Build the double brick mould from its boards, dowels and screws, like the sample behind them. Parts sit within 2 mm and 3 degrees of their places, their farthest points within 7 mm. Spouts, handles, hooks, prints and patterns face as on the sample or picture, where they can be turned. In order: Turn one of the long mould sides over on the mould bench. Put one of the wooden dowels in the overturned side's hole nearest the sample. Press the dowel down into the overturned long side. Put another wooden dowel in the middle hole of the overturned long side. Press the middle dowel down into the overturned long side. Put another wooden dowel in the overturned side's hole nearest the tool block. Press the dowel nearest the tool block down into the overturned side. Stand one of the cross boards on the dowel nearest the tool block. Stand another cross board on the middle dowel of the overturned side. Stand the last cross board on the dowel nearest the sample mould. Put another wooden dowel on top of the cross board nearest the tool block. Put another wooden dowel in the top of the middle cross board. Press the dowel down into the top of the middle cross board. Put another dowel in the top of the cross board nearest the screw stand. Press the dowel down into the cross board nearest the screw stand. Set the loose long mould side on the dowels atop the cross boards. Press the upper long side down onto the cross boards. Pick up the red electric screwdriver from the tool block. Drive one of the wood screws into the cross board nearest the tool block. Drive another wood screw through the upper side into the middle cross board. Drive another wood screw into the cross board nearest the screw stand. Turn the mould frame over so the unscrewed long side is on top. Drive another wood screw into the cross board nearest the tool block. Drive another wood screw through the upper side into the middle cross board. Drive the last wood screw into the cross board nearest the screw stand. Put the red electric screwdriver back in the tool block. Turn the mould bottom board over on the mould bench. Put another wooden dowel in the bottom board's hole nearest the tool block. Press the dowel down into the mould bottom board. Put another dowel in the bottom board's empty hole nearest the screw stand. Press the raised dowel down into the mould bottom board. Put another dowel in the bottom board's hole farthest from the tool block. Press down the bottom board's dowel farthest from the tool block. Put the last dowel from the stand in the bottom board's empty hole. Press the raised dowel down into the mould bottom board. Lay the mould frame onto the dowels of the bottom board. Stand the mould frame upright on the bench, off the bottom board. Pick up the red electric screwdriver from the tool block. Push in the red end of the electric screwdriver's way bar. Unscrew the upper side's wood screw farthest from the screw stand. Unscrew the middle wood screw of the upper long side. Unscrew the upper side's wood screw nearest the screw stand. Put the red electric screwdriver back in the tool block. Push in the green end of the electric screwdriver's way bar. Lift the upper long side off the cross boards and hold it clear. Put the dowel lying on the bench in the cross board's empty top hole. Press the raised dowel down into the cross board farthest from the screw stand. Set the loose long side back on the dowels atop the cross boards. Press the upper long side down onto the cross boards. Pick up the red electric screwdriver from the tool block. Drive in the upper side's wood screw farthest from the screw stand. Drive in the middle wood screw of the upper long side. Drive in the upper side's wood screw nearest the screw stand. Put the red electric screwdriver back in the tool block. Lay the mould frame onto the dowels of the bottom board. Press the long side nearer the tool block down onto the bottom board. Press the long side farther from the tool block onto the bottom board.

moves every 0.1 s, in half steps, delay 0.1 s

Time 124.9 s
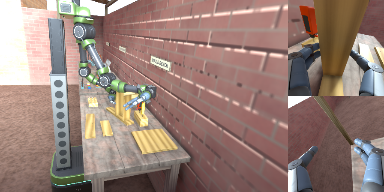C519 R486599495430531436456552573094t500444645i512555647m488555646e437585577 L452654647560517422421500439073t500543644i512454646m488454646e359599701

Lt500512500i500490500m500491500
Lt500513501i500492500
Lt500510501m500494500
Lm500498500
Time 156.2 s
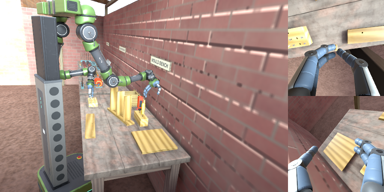C519 R523608580484558420416535541094t500444645i512555647m488555647e442588589 L387646650500600501506501400002t500510645i512490647m488492646e305596639

B482459500
B485466499
B489474499
B493483500
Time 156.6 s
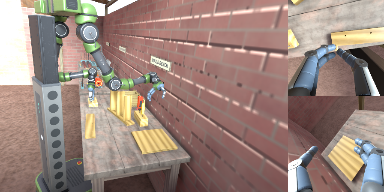C519 R529608562484558420416535541094t500444645i512555647m488555647e449588570 L394646631500600501506501400002t500510645i512490647m488492646e311596620

B496492500
hold
hold
hold
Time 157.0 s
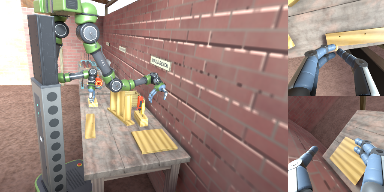C519 R531608557484558420416535541094t500444645i512555647m488555647e450588565 L395646626500600500506500400002t500510645i512490647m488492646e313596615

hold
hold
L538480494500496500500
L576462494500492500500
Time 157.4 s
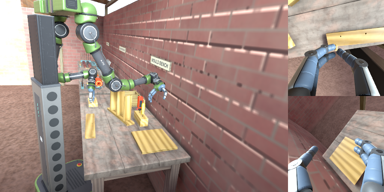C519 R530608557484558420416535541094t500444645i512555647m488555647e450588565 L395646627500600500506500400002t500510645i512490647m488492646e313596616

L606446494500490500500
L610440494500490500500
L610438494500490500500
L608436492500490498500
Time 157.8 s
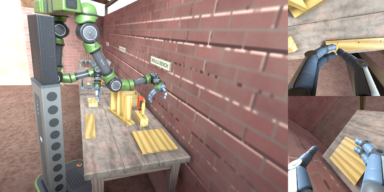C519 R530608557484558420416535541094t500444645i512555647m488555647e450588565 L410639626499600501511501401002t500510645i512490647m488492646e327599621

L608436490500490498500
L608436490500488498500
L610438492498488498500
L612440493498488500500
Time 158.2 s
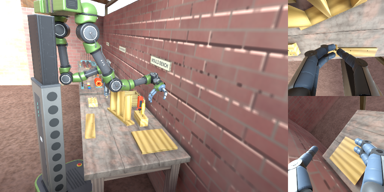C519 R530608557485558420416535541094t500444645i512555647m488555647e450588565 L430628624500600501517501401002t500510645i512490647m488492646e346599626

L612442493500490500500
L614444493500490498500
L614450491500490498500
L614456491500488498500
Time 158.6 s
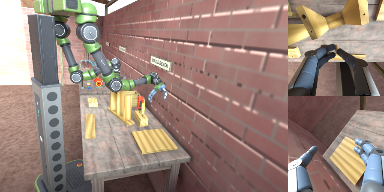C519 R531608557484558420416535541094t500444645i512555647m488555647e450588565 L450618623499600500524500403002t500510645i512490647m488492646e367595628

L610466492500488498500
L600478494500490498500
L574506496
L544528497500496498500
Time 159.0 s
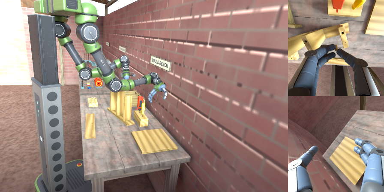C519 R531608557484558420416535541094t500444645i512555647m488555647e450588565 L470612621499600500530500405002t500510645i512490647m488492646e384587629

L516530499
L502516500
hold
hold
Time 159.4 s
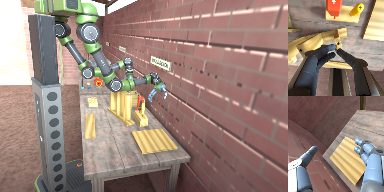C519 R531608557484558420416535541094t500444645i512555647m488555647e450588565 L476616621500600500532500405002t500510645i512490647m488492646e388585629

hold
L504502494
L507506490
L507508490
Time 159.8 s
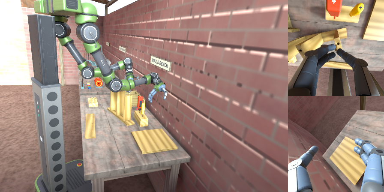C519 R531608557484558420416535541094t500444645i512555647m488555647e450588565 L476616621500600500532500405002t500510645i512490647m488492646e388585629

L502508494
L498508498
L496508500
L496510500
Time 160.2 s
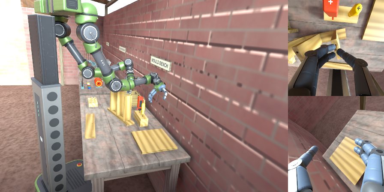C519 R531608557484558420416535541094t500444645i512555647m488555647e450588565 L477618620500600500532500405002t500510645i512490647m488492646e388585629

L498510500
hold
L498502500
hold
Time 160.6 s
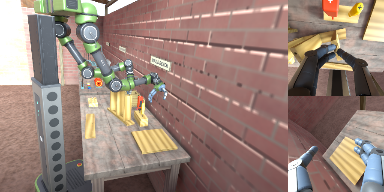C519 R531608557484558420416535541094t500444645i512555647m488555647e450588565 L477620620500600500532500405002t500510645i512490647m488492646e388585629

hold
hold
hold
hold
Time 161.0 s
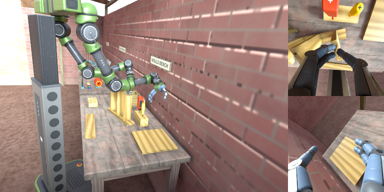C519 R531608557484558420416535541094t500444645i512555647m488555647e450588565 L477620620500600500532500405002t500510645i512490647m488492646e388585629

hold
L496498502i500501500
Lt500501500i500501500
Lt500502500i500498500m500498500
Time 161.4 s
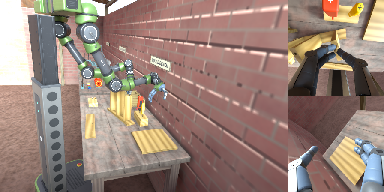C519 R531608557484558420416535541094t500444645i512555647m488555647e450588565 L477620620500600500532500405002t500510645i512490647m488492646e388585629

Lt500503500i500498500
Lt500502500m500498500
Lm500498500
L496488498
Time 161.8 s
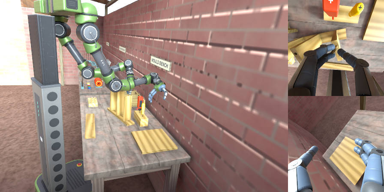C519 R531608557484558420416535541094t500444645i512555647m488555647e450588565 L477620620500600500532500405006t500513645i512488647m488490646e388585629

L496470498m500498501
L496460508
L499464522
L498476528
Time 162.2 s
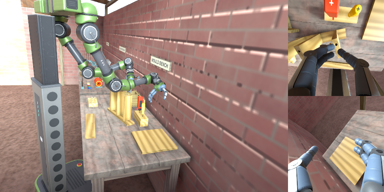C519 R531608557484558420416535541094t500444645i512555647m488555647e450588565 L477615620500600500532500405007t500513645i512488647m488489647e389585629

L497488520
hold
hold
hold
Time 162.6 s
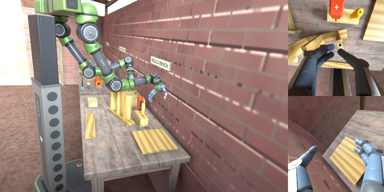C519 R531608557484558420416535541094t500444645i512555647m488555647e450588565 L477613624500600500532500405008t500513645i512488647m488488647e390584630

hold
hold
hold
hold
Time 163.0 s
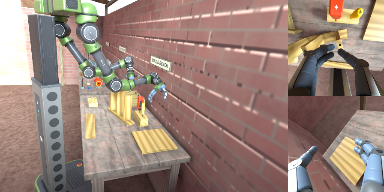C519 R531608557484558420416535541094t500444645i512555647m488555647e450588565 L477613623500600500532500405008t500513645i512488647m488488647e390584630

hold
L496504498
L496512498
L496520498
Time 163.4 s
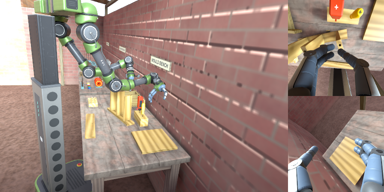C519 R531608557484558420416535541094t500444645i512555647m488555647e450588565 L477614623500600500532500405008t500513645i512488647m488488647e390584630

L496524500
L496524500
L496524500
L496524500
